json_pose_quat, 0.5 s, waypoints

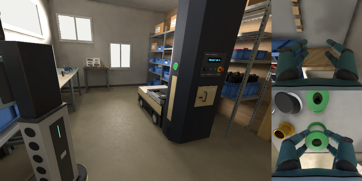R 555 -454 910, 0 0 -100, 92 39 0, 33, tips 20 -24 130, 19 26 130, -19 25 131, -19 -25 130. L 476 383 951, 0 0 -100, 92 39 0, 47, tips 19 32 131, 19 -32 131, -19 -31 131, -19 32 130. Base. Camera -649 528 1220, 7 -95 -30, -100 -8 3
{"right": {"position": [0.555, -0.454, 0.910], "rotation": [0.001, 0.550, 0.835, 0.000], "gripper": 0.033, "thumb": [0.020, -0.024, 0.130], "index": [0.019, 0.026, 0.130], "middle": [-0.019, 0.025, 0.131], "ring": [-0.019, -0.025, 0.130]}, "left": {"position": [0.476, 0.383, 0.951], "rotation": [0.002, -0.552, -0.834, 0.001], "gripper": 0.047, "thumb": [0.019, 0.032, 0.131], "index": [0.019, -0.032, 0.131], "middle": [-0.019, -0.031, 0.131], "ring": [-0.019, 0.032, 0.130]}, "base": [0.000, 0.000, 0.000]}

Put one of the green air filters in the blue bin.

{"right": {"position": [0.530, -0.360, 0.999], "rotation": [0.000, 0.551, 0.835, -0.006], "gripper": 0.018, "thumb": [0.019, -0.006, 0.124], "index": [0.019, -0.005, 0.117], "middle": [-0.019, -0.006, 0.117], "ring": [-0.019, 0.006, 0.116]}}
